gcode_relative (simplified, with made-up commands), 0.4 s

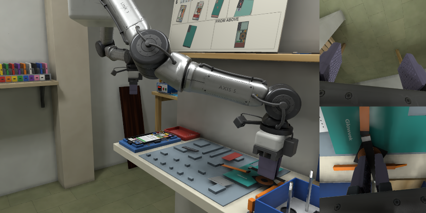R 451 -581 36, -4 7 -100, 78 63 2, 11. L 140 235 114, 0 0 -100, 0 100 0, 94. Base. Camera 122 -1128 314, 11 97 -21, 99 -11 1

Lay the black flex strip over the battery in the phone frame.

T1 G91 G1 X-55.7 Y66.4 Z9.2 A-0.6 B-1.5 C16.8 S9.2
